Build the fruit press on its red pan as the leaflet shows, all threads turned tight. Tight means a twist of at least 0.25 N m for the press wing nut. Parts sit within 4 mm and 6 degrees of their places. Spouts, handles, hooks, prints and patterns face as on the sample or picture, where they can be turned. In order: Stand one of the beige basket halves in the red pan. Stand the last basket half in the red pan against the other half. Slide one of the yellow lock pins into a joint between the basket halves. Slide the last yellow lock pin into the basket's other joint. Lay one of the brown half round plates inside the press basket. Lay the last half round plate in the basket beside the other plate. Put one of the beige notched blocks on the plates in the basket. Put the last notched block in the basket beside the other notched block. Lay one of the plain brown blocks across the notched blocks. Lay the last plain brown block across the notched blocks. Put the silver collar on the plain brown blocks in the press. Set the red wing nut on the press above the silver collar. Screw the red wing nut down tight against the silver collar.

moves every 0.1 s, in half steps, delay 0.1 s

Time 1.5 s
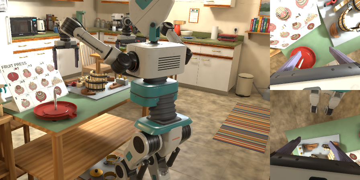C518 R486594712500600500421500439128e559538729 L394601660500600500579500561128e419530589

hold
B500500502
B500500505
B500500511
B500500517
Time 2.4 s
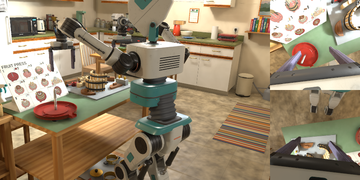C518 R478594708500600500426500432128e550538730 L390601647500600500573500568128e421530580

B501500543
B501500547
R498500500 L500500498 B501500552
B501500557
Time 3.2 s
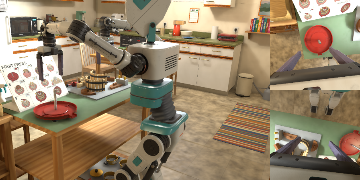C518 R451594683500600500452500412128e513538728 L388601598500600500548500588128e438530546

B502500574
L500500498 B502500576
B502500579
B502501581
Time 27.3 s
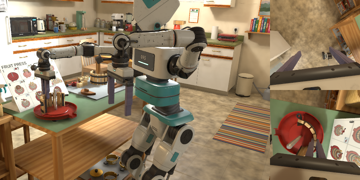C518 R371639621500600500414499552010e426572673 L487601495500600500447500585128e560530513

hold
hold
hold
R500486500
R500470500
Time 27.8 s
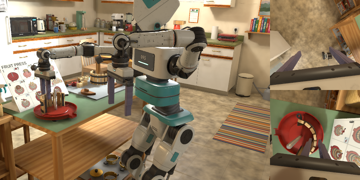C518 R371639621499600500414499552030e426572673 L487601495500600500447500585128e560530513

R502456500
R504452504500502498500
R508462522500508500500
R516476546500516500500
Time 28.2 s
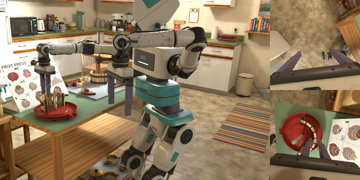C518 R372631622500600500415500552030e426569673 L487601495500600500447500585128e560530513

R524484572500524500500e503490592
R532488590500530498500e509492604
R537494598500534498500e517498608
R537496600500534498512
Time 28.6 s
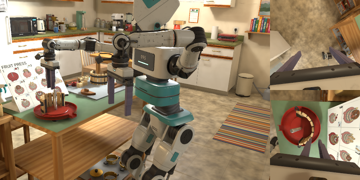C518 R376626636499600500425499566030e427566692 L487601495500600500447500585128e560530513

R535496602500534498500
R535496602500536498500
R535498600500536498500
R535498600502534498500
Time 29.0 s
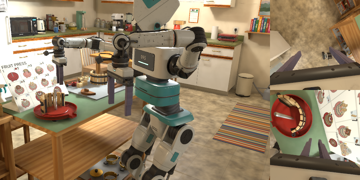C518 R384626658499600500445500583030e434568715 L487601495500600500447500585128e560530513

R535498602502534500500
R535500600500534500500
R537500600500534498500
R537502600500534498500
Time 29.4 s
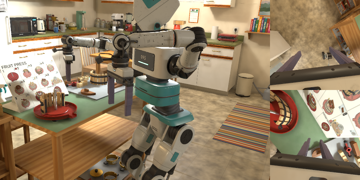C518 R392625681499600500469500595042e446570732 L487601495500600500447500585128e560530513

R535502600502534498500
R535502600502534498500
R535502600500534498500
R535504600500534500500
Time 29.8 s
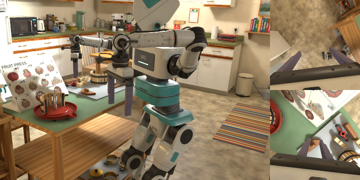C518 R400626703500600500495500600042e461573745 L487601495500600500447500585128e560530513

R535504600502534500500e568518532
R535504600502534500500e566522526
R535504600500534498500e562516522
R535506600500534498500e558502518
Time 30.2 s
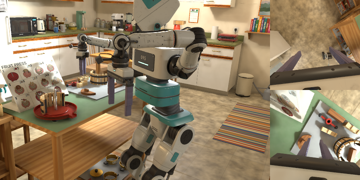C518 R408626725499600500521500598042e476577753 L487601495500600500447500585128e560531513

R537508600502534498500e558490516
R535508598502534500500e558480514
R531508592500532500500
R528508582500528500500
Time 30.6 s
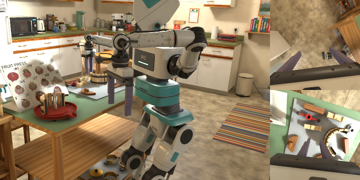C518 R416628747500600500546500589042e489575756 L487601495500600500447500585128e560531513

R520510558502520500500
R514512536502512500500
R506508516
hold
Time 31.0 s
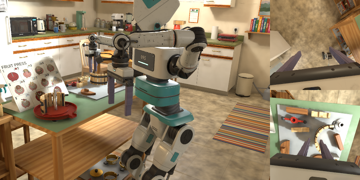C518 R421630760500600500559500581042e495574757 L487601495500600500447500585128e560531513

R500500500
hold
hold
R500510500
R498524500
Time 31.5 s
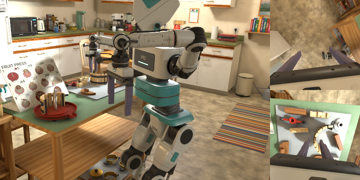C518 R421631761500600500560500580042e495574757 L487601495500600500447500585128e560531513

R500536500
R500544500e504510500
R500538500e502510500
R498524500e502506500 Le500500498
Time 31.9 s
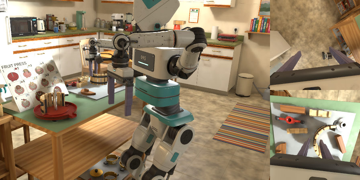C518 R421639761500600500560500580042e496575757 L487601495500600500447500585128e560531513

R500512500
hold
hold
R500498500500500500460
R500498500500500500460
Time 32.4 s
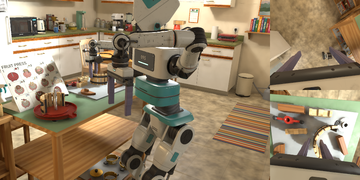C518 R421641761500600500560500580042e496576757 L487601495500600500447500585128e560531513

R500500500500500500460
hold
hold
R500500500500500500476
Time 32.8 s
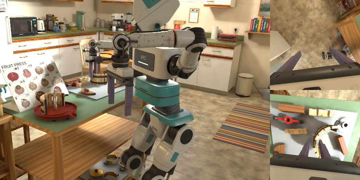C518 R421641761500600500560500580024e496576757 L487601495500600500447500585128e560531513

hold
hold
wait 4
R502490496
R504478488500498500500
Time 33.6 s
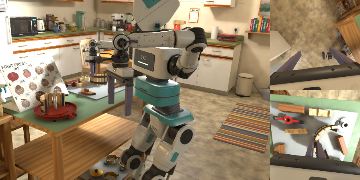C518 R421641761500600500560500580010e496576757 L487601495500600500447500585128e560531513

R514470466502490500500
R526464444502484500500
R532464424500480500500e520506500
R536466412498476498500e520504502
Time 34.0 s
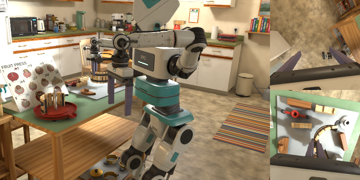C518 R425634752500600501553499585010e499575758 L487601495500600500447500585128e560531513

R535468406498472498500e514482502
R535468404500472498500e502480502
R531468402500472500500e494474500 Le500494500
R529472400498472498500e480474498
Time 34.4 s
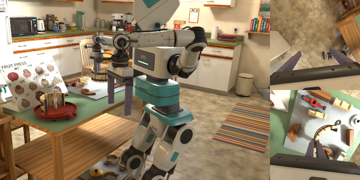C518 R433628732499600501534499594010e502573758 L487600495500600500447500585128e560530513

R525474398498472498500
R519474398500470500500
R515474396500470500500
R513476396498470498500
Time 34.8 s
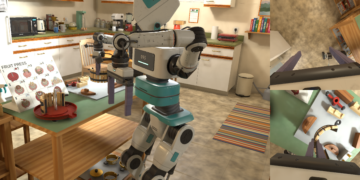C518 R438622709499600501513499599010e496570757 L487601495500600500447500585128e560530513

R509478396498470498500
R505478396500470500500
R501480394500470500500
R497480396498470500500
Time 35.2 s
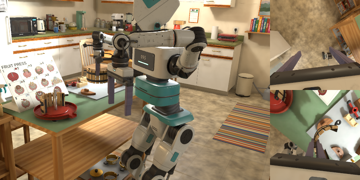C518 R439617687499600501490499599010e475570752 L487601495500600500447500585128e560530513

R491482396498470498500
R487484396500470500500e392504413 Le498500500
R483486396500470500500
R479486396498470502500
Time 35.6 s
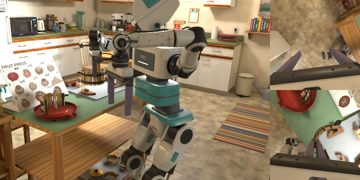C518 R437614664500600501467499595010e449572736 L487601495500600500447500585128e560530513

R477492398498470500500e435490406
R473494398500470500500e446476410
R469496400500470500500e458466412
R463498400498470502500e466472412
